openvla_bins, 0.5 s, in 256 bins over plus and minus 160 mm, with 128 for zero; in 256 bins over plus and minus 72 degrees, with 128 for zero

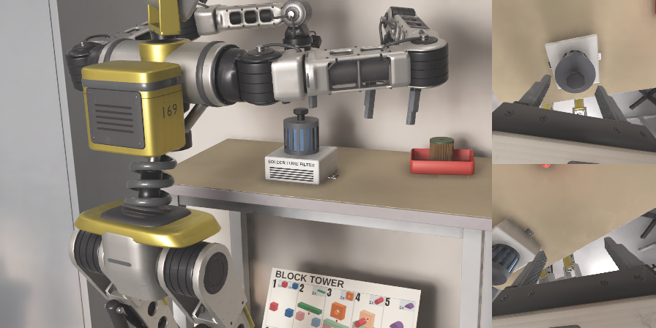R 320 -107 1655, -9 99 15, 68 17 -72, 104. L 128 -152 1785, 5 96 27, 66 17 -73, 80. Base. Camera 1373, -4 -96 -27

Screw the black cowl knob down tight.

128 128 128 128 128 128 240 56 98 119 128 128 129 255 128 128 128
